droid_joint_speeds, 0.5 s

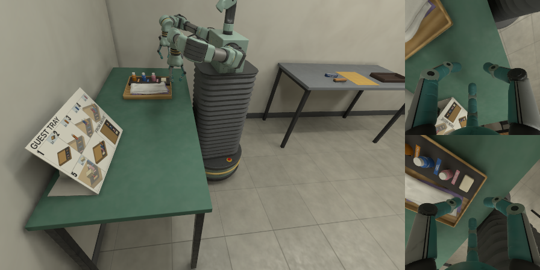R joints 104 59 -89 126 -118 117 35, 391 -271 212, 3 0 -100, -99 11 -3, 48, tips 0 -32 147, 28 16 146, -28 16 147. L joints 110 37 -97 125 -108 102 -131, 388 131 213, 3 -1 -100, -99 12 -3, 48, tips 0 32 147, 28 -16 147, -28 -16 147. Torso joints 340. Base. Camera 560 1267 715, -25 -73 -64, -96 26 7

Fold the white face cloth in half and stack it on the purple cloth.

[0.02, 0.06, 0.02, 0.07, 0.03, 0.03, 0.00, 0.66, 0.000, 0.000, 0.000, 0.000, 0.000, 0.000, 0.000, 0.000, 0.000, 0.03, 0.08, -0.02, 0.01, 0.02, 0.03, -0.09, 0.66, 0.000, 0.000, 0.000, 0.000, 0.000, 0.000, 0.000, 0.000, 0.000, 0.000, 0.000, 0.000, 0.000]
